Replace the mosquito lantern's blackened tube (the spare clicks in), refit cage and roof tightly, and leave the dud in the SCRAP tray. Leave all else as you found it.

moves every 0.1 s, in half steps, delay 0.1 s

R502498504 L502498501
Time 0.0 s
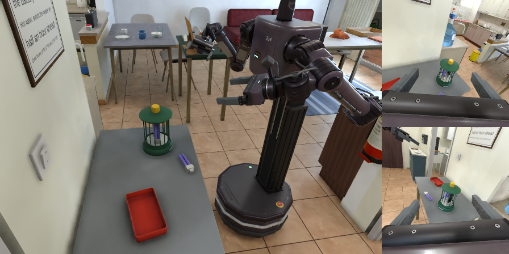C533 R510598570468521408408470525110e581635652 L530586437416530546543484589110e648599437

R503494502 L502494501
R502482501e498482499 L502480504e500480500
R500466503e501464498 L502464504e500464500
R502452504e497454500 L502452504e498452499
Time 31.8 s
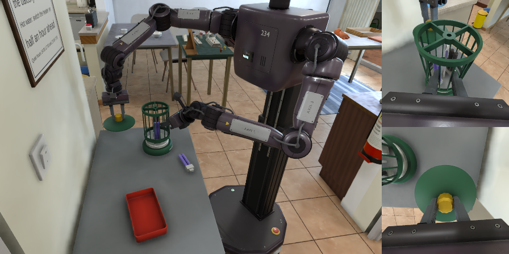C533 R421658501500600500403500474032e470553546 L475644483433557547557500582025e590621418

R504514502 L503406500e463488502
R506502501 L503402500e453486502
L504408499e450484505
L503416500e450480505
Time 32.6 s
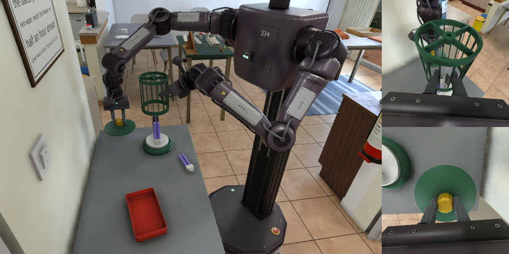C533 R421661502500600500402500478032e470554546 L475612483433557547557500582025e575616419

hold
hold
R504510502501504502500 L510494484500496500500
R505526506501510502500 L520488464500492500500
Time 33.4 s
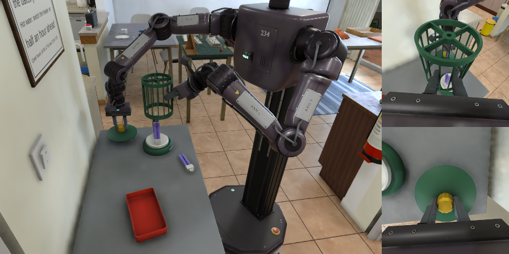C533 R422671503500600500401500488032e471560545 L482608468427557537545500589025e582616414

R504530502500504500500 L555516389500470500500e595506468
R504524502 L553530391500470500500e609506476
R503516500 L551544395500474500500e621502487
R503508500 L549552399498474501500e624494498
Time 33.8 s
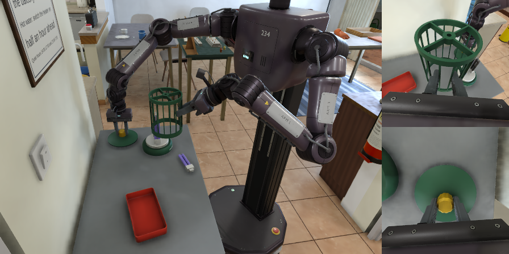C533 R422679504500600500400500490032e471565542 L495615441420558519522499597025e610618407

L546560404498474501500e622486507
L545568410501476502500e612480515
L543576414500476500500e599478521
R503500500 L542582415498478501500e580478523
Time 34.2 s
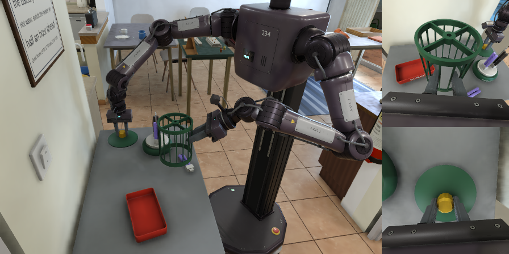C533 R422679504500600500400500491032e471566541 L505630421418558504504500600025e635614410

L540584419498478501500
L537586424500478500500
L533586432500482500500
L529580443500486500500e516502523
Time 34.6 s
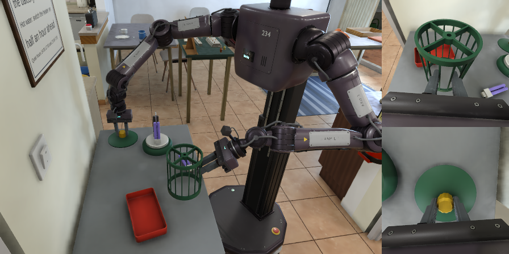C533 R422679504500600500400500490032e471566541 L512649404419557491489500599025e647610414

L523566461500488500500e506508521
L514550479e498508514
L507538492498496501500e495510509
L503528500e492508506
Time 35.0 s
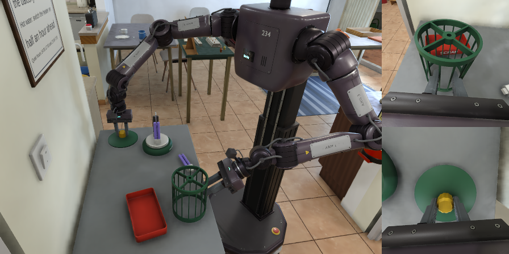C533 R422679504500600500400500490032e471566541 L515661398419557486484500599025e648611418

L501518502500500500500e493508503
L500510500
hold
L501500502
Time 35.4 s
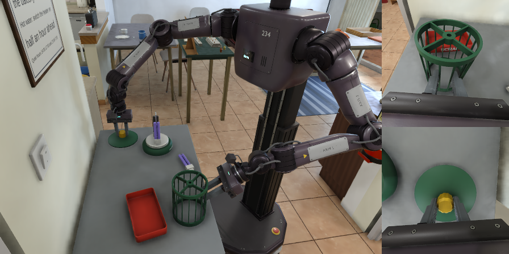C533 R422679504500600500400500490032e471566541 L515664398419557486484500599025e647612418

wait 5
L501500502
hold
L501500502
hold
hold
R503498500 L501500502
hold
hold
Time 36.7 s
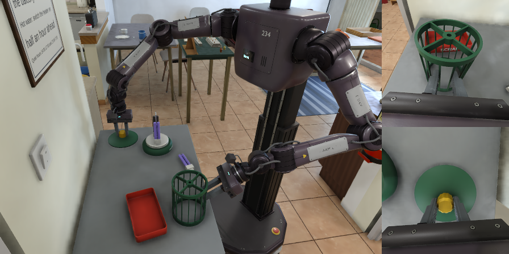C533 R422679504500600500400500490032e471566541 L515664398419557486484500599025e647612419

hold
R501498502500500500518 L503500500500500500510
L503500500500500500509
hold
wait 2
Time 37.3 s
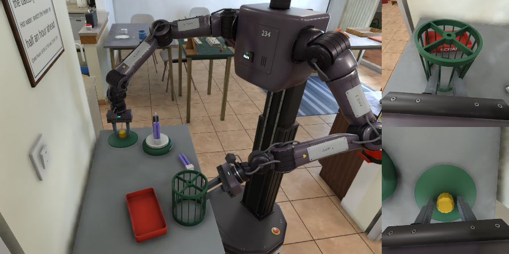C533 R422679504500600500400500490050e471566541 L515664398419557486484500599032e647612419

hold
R503496500 L504496502
R503488500 L511494504
R503478500 L524492504
R501462502 L539488507
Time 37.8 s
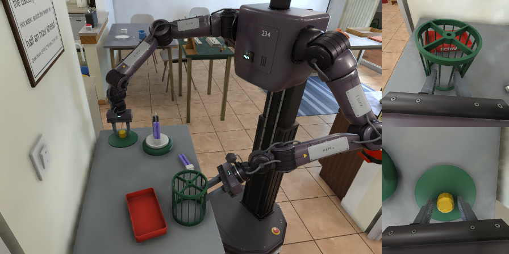C533 R422678504500600500400500490050e471564542 L517664399419557486483500599034e649611419

R504454502498506501496 L545482518500504500494
R510452502496516501500 L543478537500510500500
R517460502493530498500 L534474558499518498500
R524472501488546494500 L518470586500530497500e517476486
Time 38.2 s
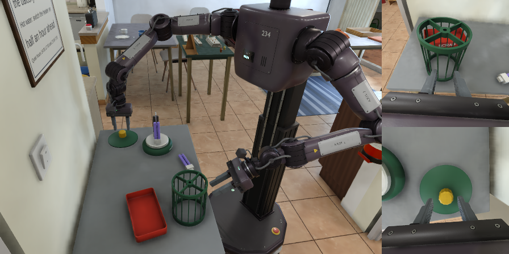C533 R423668504500600498400500499050e471559549 L525660404419557491489500599034e658603417

R530480502484558493500 L503468606500538497500
R532484505484566490500 L489466614500542497500
R534484504484568487500 L475464615500542497500
R535484502483568485500 L463466610502542499500
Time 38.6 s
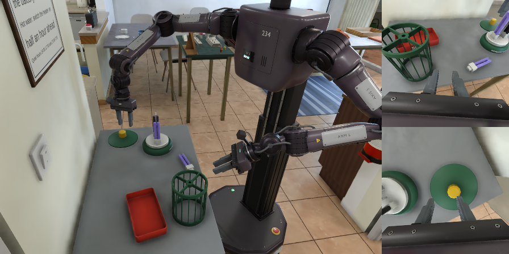C533 R429664504503599486410508542046e474560563 L525653427421559513517500599028e655603412

R534484501485568484500 L453468604500542500500e419554486
R534484501485568481500 L444468599499540498500e397564493
R537484501485568478500 L434468594500538497500e374562493
R535484502486568476500 L427470587502538499500e360552495
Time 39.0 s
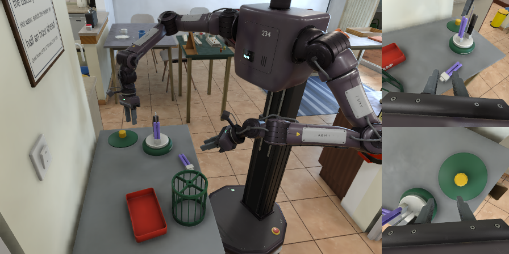C533 R436661504504596473444525579046e479562575 L513646450429560536546501589028e634615410

R534484501486566473500 L421472581500536500500e351538499
R536484500485564471500 L419472575499534498500e346522506
R537482501486564470500 L416472571499532498500e345506512
R535482502486564467500 L413472567500530500500e349490516
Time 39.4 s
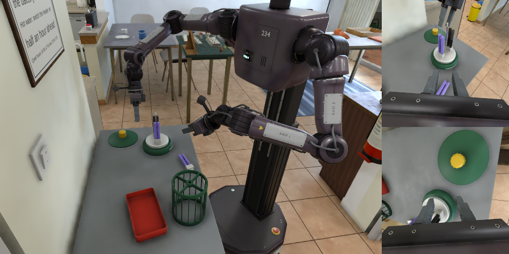C533 R444658505507591460495541591046e485562584 L495640467441561553567500574028e601620412

R537482501487562464500 L414474562500528500500e357476520
R537482501488560463500 L416476552499526498500e370464523
R536482500489560460500 L427480543500522500500
R537482501489558458500 L450486530500514500500
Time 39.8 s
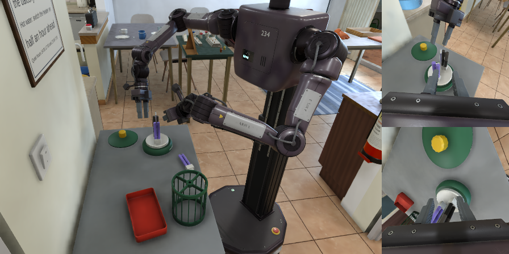C533 R451654505509585448548543577046e492560592 L476635480454562564581500558028e573614416

R537480501488558456500 L471490515500508500500
R537480501489556455500 L491494505
R535482502489552455500
R532484502491548456500
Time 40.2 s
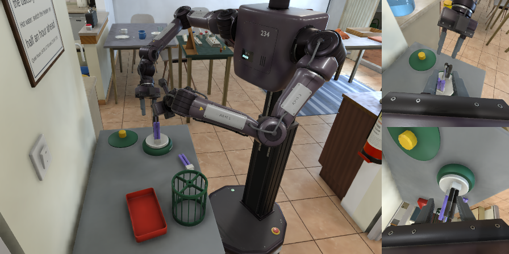C533 R458650505511576437586525544046e498558598 L470634484458562567585500553028e568611418

R528486503491540461500
R520488499495528471500
R513494500498516481500
R507496499
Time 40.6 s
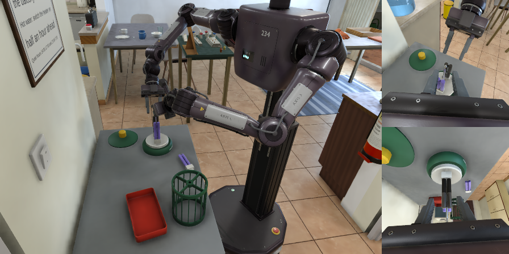C533 R463648506512570430598504520046e501556600 L470634484458562566584500554028e568611418

R504498499499502498500
hold
hold
hold
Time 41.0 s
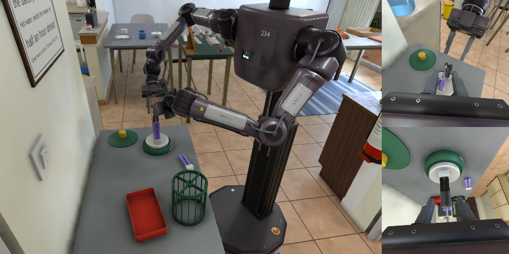C533 R463648506512569429599500517046e501556600 L470634484458562566584500554028e568611418

hold
L504498499
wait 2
R503500497 L501500502
R502504493 L499502506
R503510487 L496508511
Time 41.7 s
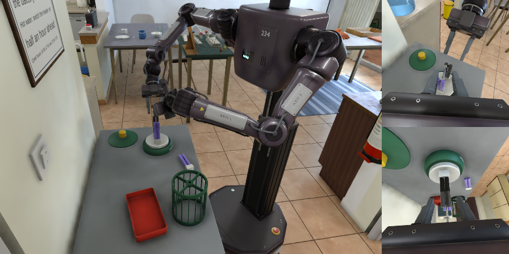C533 R463648505512569429598500517046e501556600 L470634484458562566584500554028e568611418

R506514482501498502500 L491512515
R508518478 L489516519
R507520477500500500500 L488518520
R507520477 L491518520
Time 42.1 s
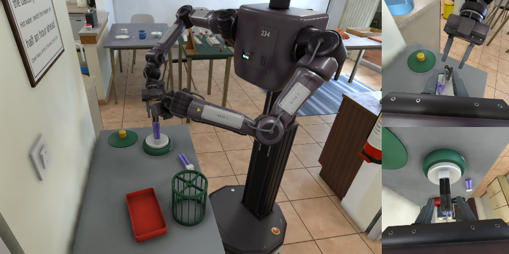C533 R464653501513570429598500518046e497559597 L467638488458562567584500554028e566611421

R507518479 L492516519
R505512483 L494512515
R504508489 L498506510
hold
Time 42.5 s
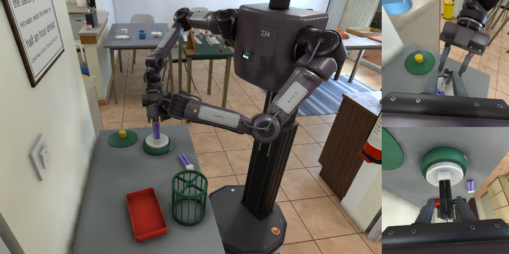C533 R464656497513569429598500518046e495561595 L465641491458562566584500554028e565610422

R504500499
R503498500500500500469 L503498500500500500472
hold
hold
hold
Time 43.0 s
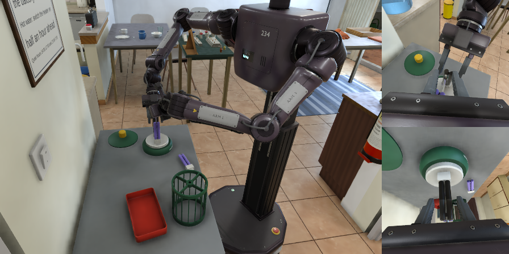C533 R464656497513569429598500518046e495561595 L465641492458562566584500554027e564610423

hold
hold
hold
hold
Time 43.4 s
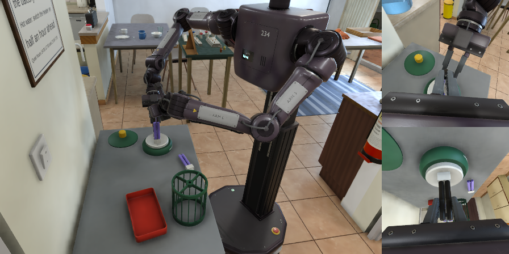C533 R464656497513569429598500518025e495561595 L465641492458562566584500554006e564610423

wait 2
L503498497
L503500497
R504494499 L503504497
R503490500 L503506497
R503484500 L503508497
R504478499 L503510497
R503472497
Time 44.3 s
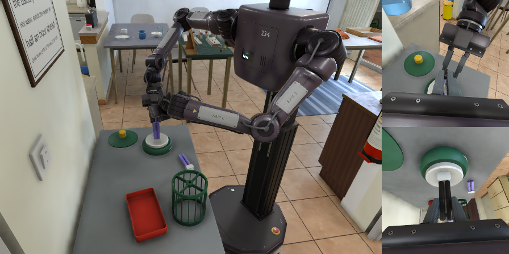C533 R464656497512571430598500517025e495561595 L464641492458561568585499553006e564610423

R503468495
R505464493
R505462491
R504484502
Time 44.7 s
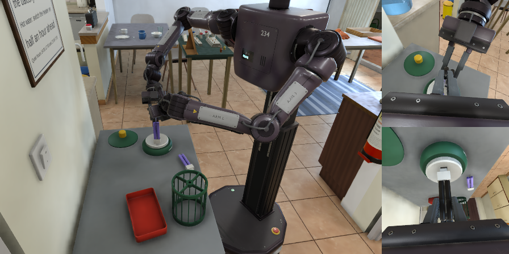C533 R465650497513570429598500518025e496559597 L464642492457561567584500554006e565610423

R502492499
hold
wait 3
L504504499
L504500499500500500518
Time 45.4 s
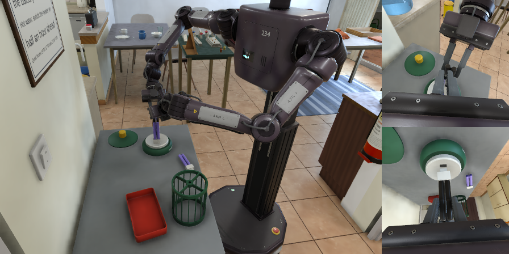C533 R465650497513569429598500518025e497559597 L464642492458561567584500554006e564610423

hold
hold
hold
hold
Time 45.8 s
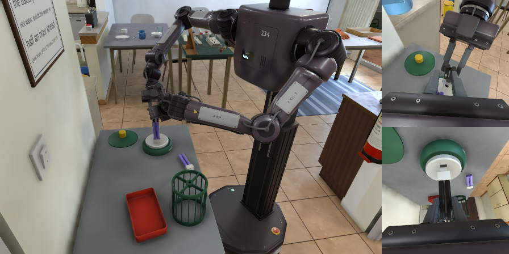C533 R465650497513569429598500518025e497559597 L465642491458561567584500554024e565611423

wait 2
R507494502 L506492495
R512486506 L511486488
R527478511 L517478476e507500492
R544472516500498503500 L525472467500500500510e513502487
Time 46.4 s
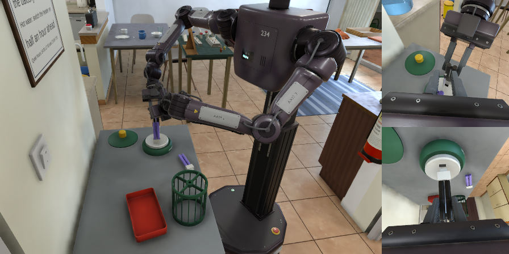C533 R466648498513569429598500518025e499557599 L466640490458561567584500554024e566611421

R557474508498490510500 L537476460500496500500
R563478493497482518500 L548484451500490500500
R561486467495472529500 L560498441500482500500
R552494443494462541500 L573510434500474500500
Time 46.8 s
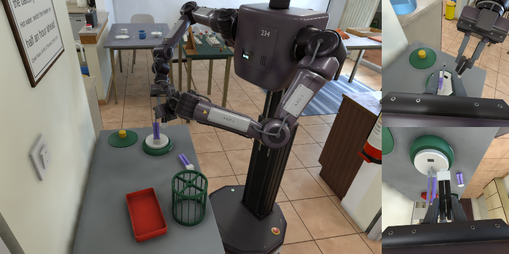C533 R476643499513569429597508525025e504554602 L472636482455561565582500557028e573613417

R545500428492454547500 L578520427501470502500e619534479
R538502423492452550500 L578524425501468502500e628526487
R533506422492452550500 L577526423501468502500e631512487
R529506421492452550500e446532446 L577524420501466502500e632496489
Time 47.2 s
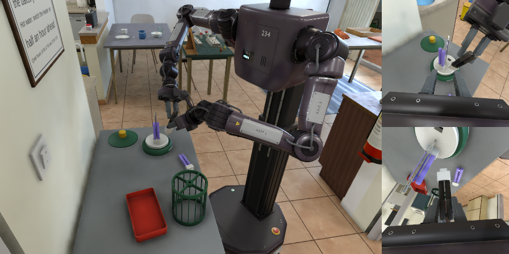C533 R487643482512570429571544555025e495561595 L490640464440561552566500575034e606620410

R523508420492452550500e445530439 L574526417501464502500e630484493
R516510418490452552500e449530433 L572526414501464502500e627472498
R512514419492452550500 L568526412501464502500e618464503
R506514418493454552500 L565528409500464503500e607456506
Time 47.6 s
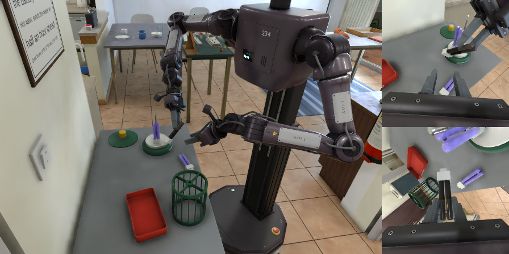C533 R491646467512570429532565569025e486566585 L505645448429560537546500589034e628617409

R499518416493452552500 L563530406500462503500e596454510
R495520417492452550500 L562530404501462502500e582454516
R489520416492452550500 L558530402501460502500
R484522416493452552500 L552530399498460501500
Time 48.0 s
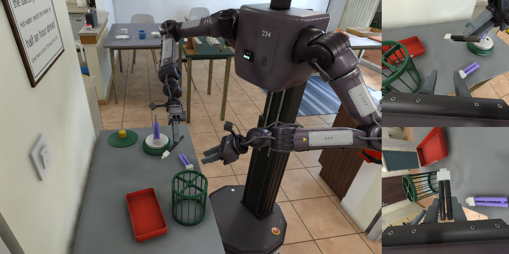C533 R490650446511570429473571565025e476573562 L520652424420558513516500599034e653604413

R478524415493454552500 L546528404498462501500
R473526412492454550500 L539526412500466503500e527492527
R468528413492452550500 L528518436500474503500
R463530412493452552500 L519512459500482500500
